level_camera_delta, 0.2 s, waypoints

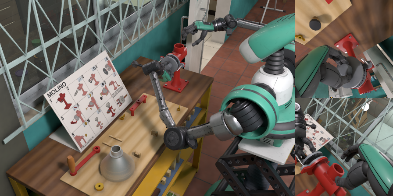R 212 741 1416, -60 80 -3, -80 -60 -5, 50, tips 15 15 124, 24 79 125, 6 80 125, -10 40 66, -21 39 59. L 102 836 1321, 48 0 88, -5 -100 3, 24, tips 15 -26 124, 24 -65 126, 6 -65 125, -10 -43 56, -22 -42 50. Base. Camera 1024, 0 62 79, 100 0 0

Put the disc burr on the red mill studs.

R501500500500500500501t500500500i500500500m500500500r500500500l500500500 L501499501500500500485t502480494i498512496m500510496r500500500l501501500 B500500500
